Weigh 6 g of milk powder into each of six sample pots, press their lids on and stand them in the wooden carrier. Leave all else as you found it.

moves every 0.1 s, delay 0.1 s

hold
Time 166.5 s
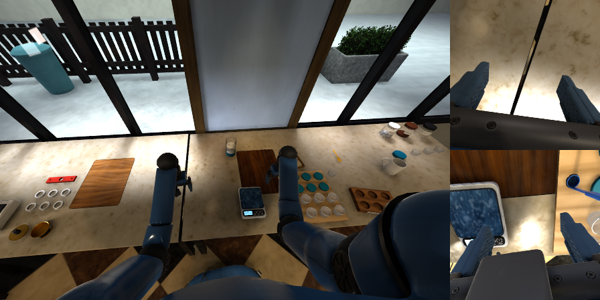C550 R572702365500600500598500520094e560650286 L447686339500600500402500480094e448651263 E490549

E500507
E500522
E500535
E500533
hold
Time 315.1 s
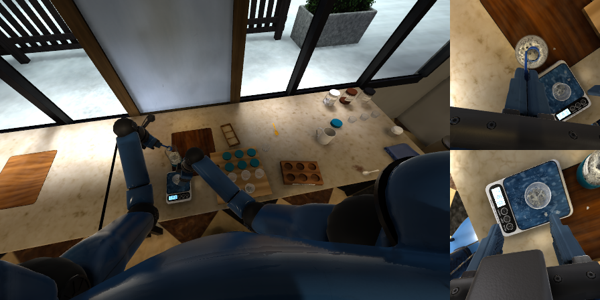C558 R447695327458591499497500600066e531648273 L419671362510594531582510444006e436644270 E490557

L507520510486500511500
L507522508486500511500
L507524508488500510500
L507527508491500510500
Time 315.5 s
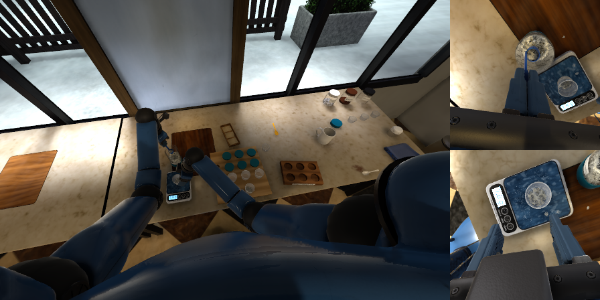C558 R447695327458591499497500600066e531649274 L421679367496599512581510442006e438637283 E490557

L506532506495500508500
L505535504499500506500
L503529501
L501520499
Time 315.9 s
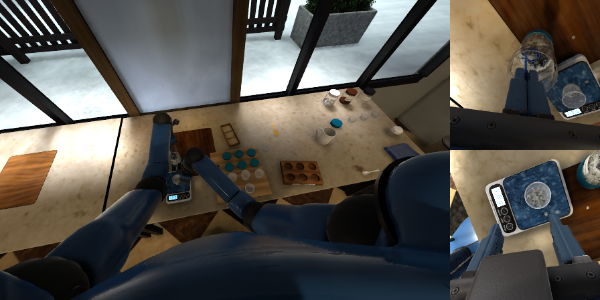C558 R447695327458591499497500600066e531648274 L424695370483599503580515441006e442633289 E490557

L498514497498500499500
L498509496495500499500
L500499495493500501500
L501489494492500502500
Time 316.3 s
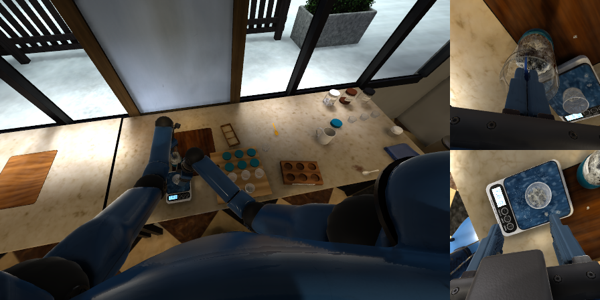C558 R447695327458591499497500600066e531648274 L424700369484599499580512441006e442631291 E490557

L499480496493500500500
L497475500496500497500
L496477501504500495500
L497483500510500494500
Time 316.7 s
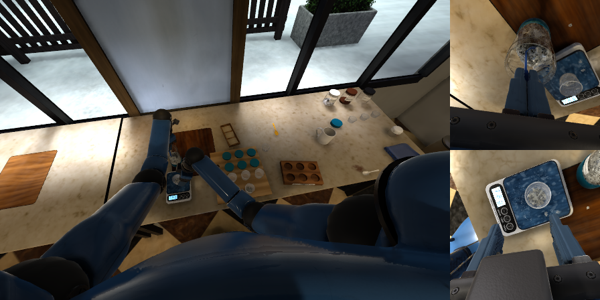C558 R447695327458591499497500600066e530648274 L423691368486599492580507440006e441628294 E490557

L498491499508500496500
hold
hold
hold
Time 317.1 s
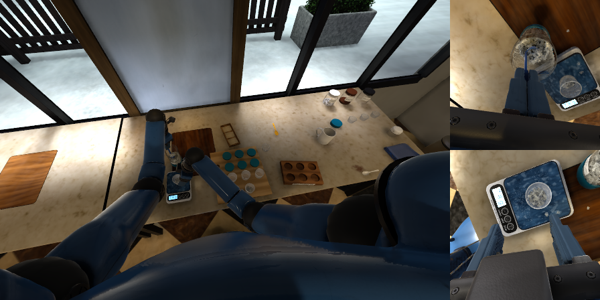C558 R447695328458591499497500600066e531648274 L422688368490599501580509441006e440633289 E490557

hold
hold
hold
L497495497507499496500
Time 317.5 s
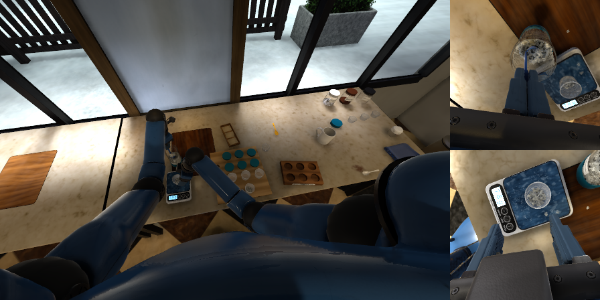C558 R447695327458591499497500600066e531648274 L422688368490599501580509441006e440633288 E490557

L495491494514499492500
L493491491515500490500
L493493491515500489500
L493495491515500489500
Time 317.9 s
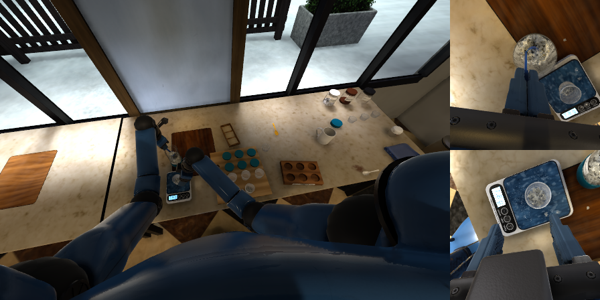C558 R447695327458591499497500600066e531648274 L420684366501598520582510443006e438640279 E490557

L493496491514500489500
L493496491514500489500
L494494493513500490500
L498484498505500496500
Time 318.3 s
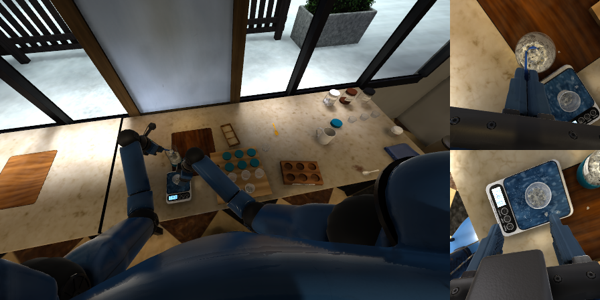C558 R447695327458591499497500600066e531648274 L417683361517590541583509445006e436646266 E490557

L503472502495500504500
L507469500490500507500
L509474492490500507500
L511485478493500506500
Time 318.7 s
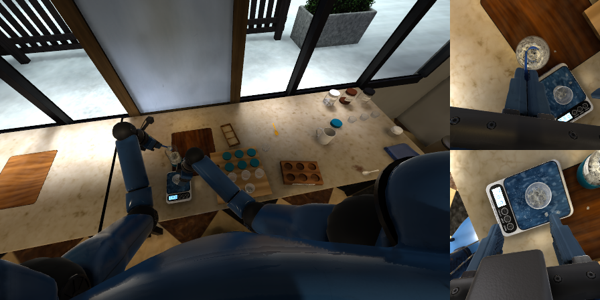C558 R447695327458591499497500600066e531648274 L419671361513593535583510445006e435645268 E490557

L512496467495500504500
L512508462
L511516463
L510524467
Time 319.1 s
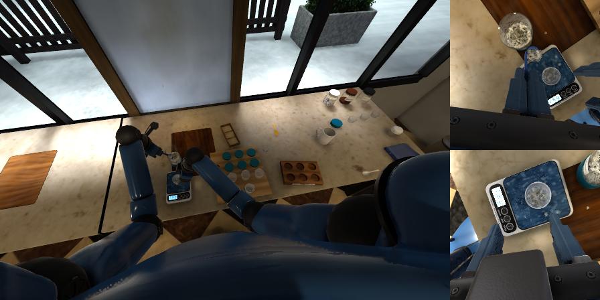C558 R447695327458591499497500600066e531648274 L424671347508595530582510444006e439648262 E490557

L509529471501500499500
L508532472502500498500
L507531473503501497500
L504524478506501495500
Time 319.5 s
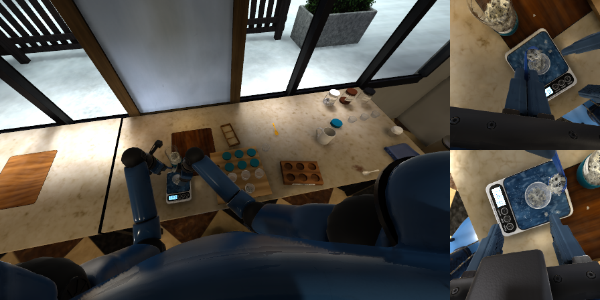C558 R447695327458591499497500600066e531648274 L428683335509595531583510444006e444653245 E490557

L500517484509500493500
L497512489512499491500
L495510492514499490500
L495509493515500489500
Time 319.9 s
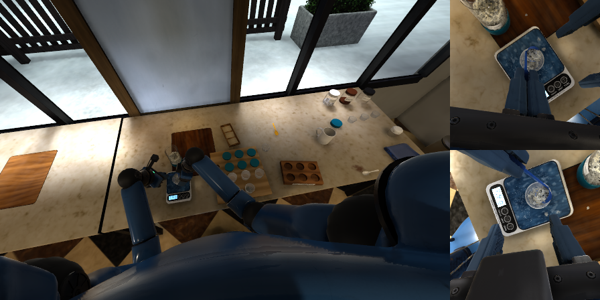C558 R447695327458591499497500600066e531648274 L428691328519588543583509445006e449654231 E490557

L495510493515500489500
L495510494514500489500
L496510494514500489500
L496511494514500489500
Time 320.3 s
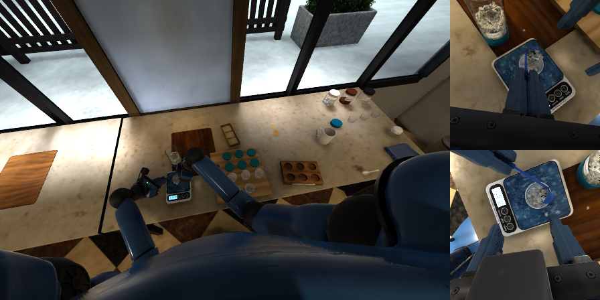C558 R447695327458591499497500600066e531648274 L426695325532572562585507447006e454654224 E490557

L496512495515500489500
L496512496515500489500
L497512496514500489500
L498512496514500489500
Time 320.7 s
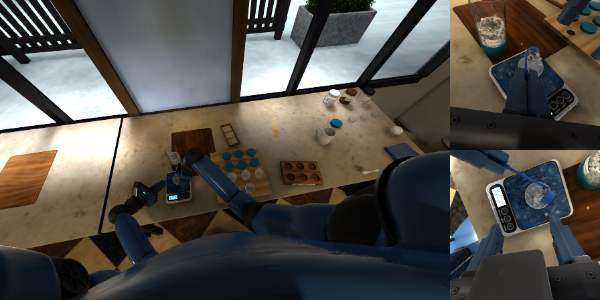C558 R447695327458591499497500600066e531648274 L424701322543547577586504449006e456654224 E490557

L498512497514500489500
L498512497514500489500
L498511498514500489500
L499509499512500491500
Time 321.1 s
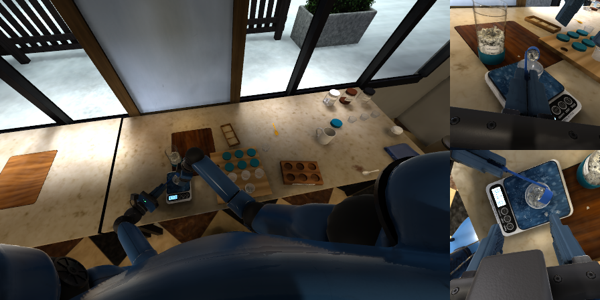C558 R447695327458591499497500600066e531648274 L423707321549521585586501450006e451654229 E490557

L500507499509500493500
L500504499505500496500
hold
hold
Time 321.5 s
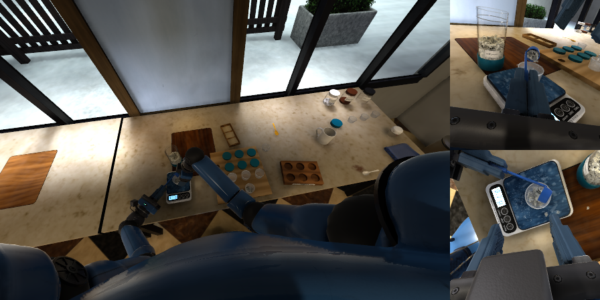C558 R447695327458591499497500600066e531648274 L423709320550506586587500450006e444654234 E490557

hold
hold
hold
hold
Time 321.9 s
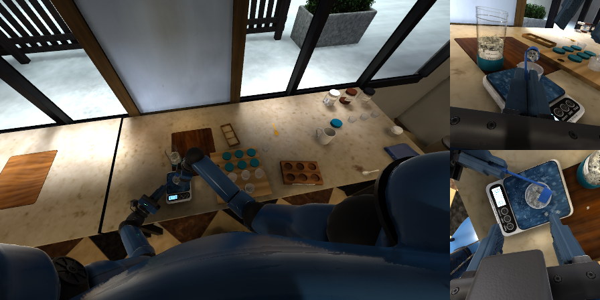C558 R447695327458591499497500600066e531648274 L423709321550506586587500450006e443654234 E490557

L501496500496501503500
L501492501492501506500
L502489502489500509500
L502487502487500511500
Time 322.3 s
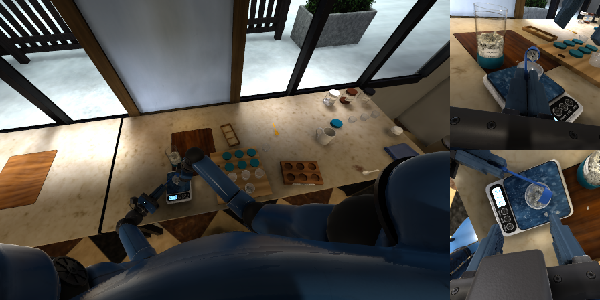C558 R447695327458591499497500600066e531648274 L423707321550517585586500449006e447654232 E490557

L502487503486500511500
L502487504486500511500
L503487504486499511500
L502485506487499510500
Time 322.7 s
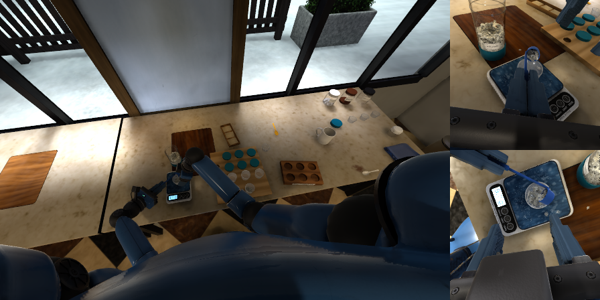C558 R447695327458591499497500600066e531648274 L424701322545543578586504449006e454654226 E490557

L501478512488500509500
L499470518488501509500
L497464523488501509500
L495461526488500509500
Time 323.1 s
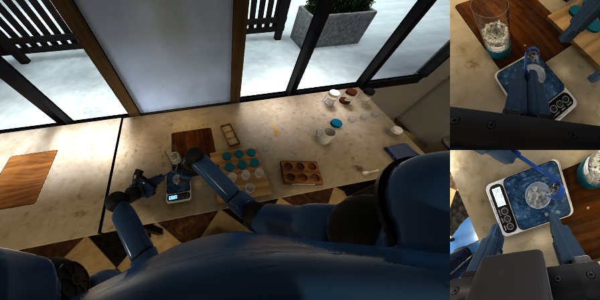C558 R447695328458591499497500600066e531648274 L424691329537563568585506448006e453654226 E490557

L494460528487500510500
L495462531487500510500
L495472537486500510500
L495482543486500511500
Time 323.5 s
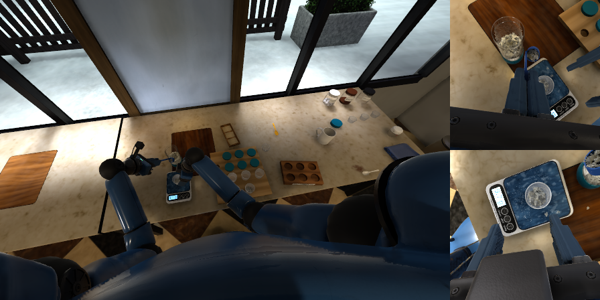C558 R447695327458591499497500600066e531648274 L421674342526580554584508446006e443654241 E490557

L495490546486500511500
L496496545487500510500
L499504534487500510500
L502511521487500511500
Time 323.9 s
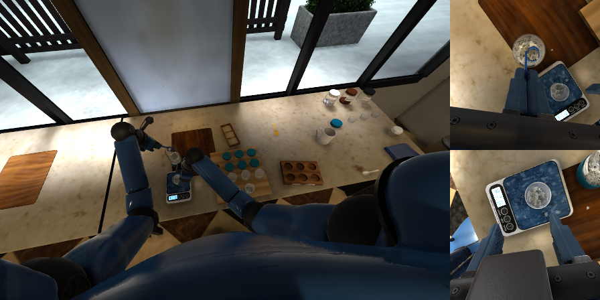C558 R447695327458591499497500600066e531648274 L419671361513593534583509444006e436646267 E490557

L505517512486500511500
L507520509486500511500
L507523509486500511500
L507525508487500511500
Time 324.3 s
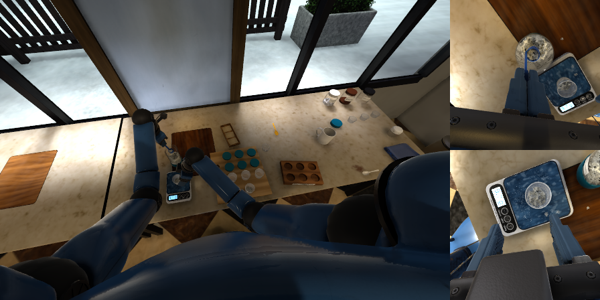C558 R447695327458591499497500600066e531649274 L421679367497599513581510442006e438638282 E490557

L506530505490500511500
L504535501494500510500
L502532499497500507500
L501524499
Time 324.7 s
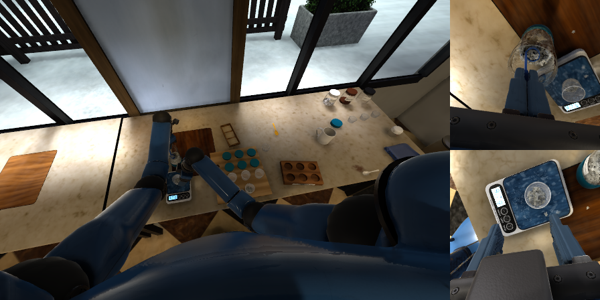C558 R447695327458591499497500600066e531648273 L423693369482598498579514441006e442632290 E490557

L500519500500500499500
L499516501501500496500
L502506503504500494500
L505495504506500494500
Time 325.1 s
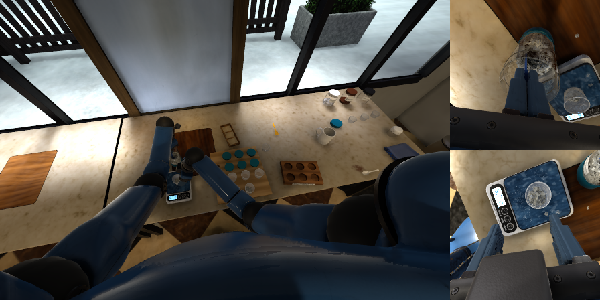C558 R447695327458591499497500600066e531648274 L423701369484599499580513441006e442631292 E490557

L505486502506500494500
L502480501504500495500
L496475497502500497500
L492473494502500498500
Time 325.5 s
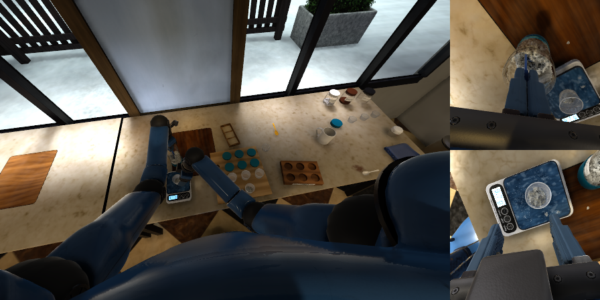C558 R447695327458591499497500600066e531648274 L425695370491599506580511442006e441634287 E490557

L491479491505500496500
L491486490509500493500
L491491490512500490500
L492493490514500489500
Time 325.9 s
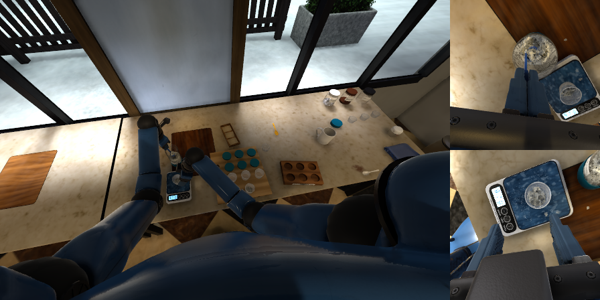C558 R447695327458591499497500600066e531648274 L421686366499598517581511443006e439639280 E490557

L493495491514500489500
L494495491514500489500
L494494493513500490500
L496491495510500493500
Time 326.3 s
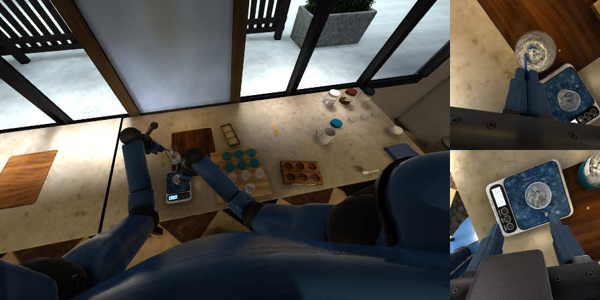C558 R447695327458591499497500600066e531648274 L418683362515591538583509445006e436645268 E490557

L500480500501500499500
L504470502493500505500
L507471496490500507500
L510479485491500507500
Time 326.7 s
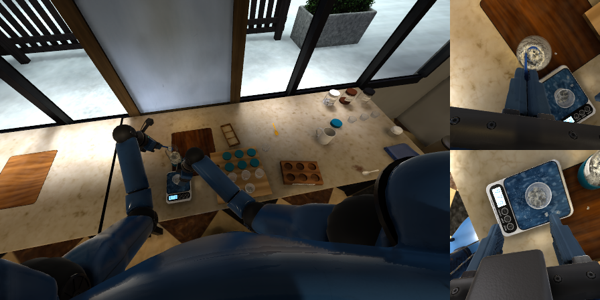C558 R447695327458591499497500600066e531648274 L418673362514592538583510445006e435646267 E490557

L512490473494500505500
L512500465496500503500
L511511463
L510519465
